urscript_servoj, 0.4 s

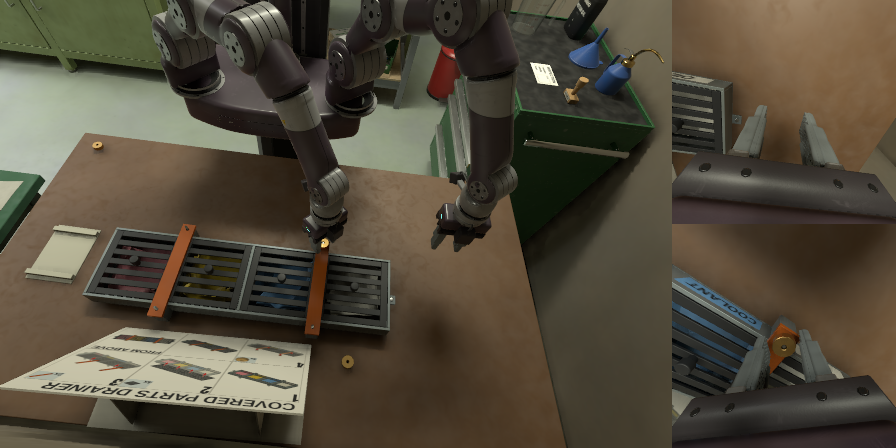R joints -49 45 29 71 0 35 4, 361 162 72, 0 1 -100, -71 70 0, 38. L joints 39 29 25 93 0 33 -40, 370 445 146, 0 0 -100, 0 100 0, 42. Torso joints 812. Base. Camera 770 166 812, -53 3 -85, -8 99 8
servoj([-0.8598, 0.7871, 0.5054, 1.2373, 0.0018, 0.6033, 0.0686]) # right
rq_move(152) # right
servoj([0.6881, 0.4999, 0.4416, 1.6317, -0.0006, 0.5677, -0.6926]) # left
rq_move(141) # left
set_torso([0.812])
set_base([0.000, 0.000, 0.0000])

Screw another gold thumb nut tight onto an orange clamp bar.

servoj([-0.8625, 0.7905, 0.5024, 1.2344, -0.0064, 0.6092, -0.8223]) # right
set_base([0.000, 0.000, -0.0001])
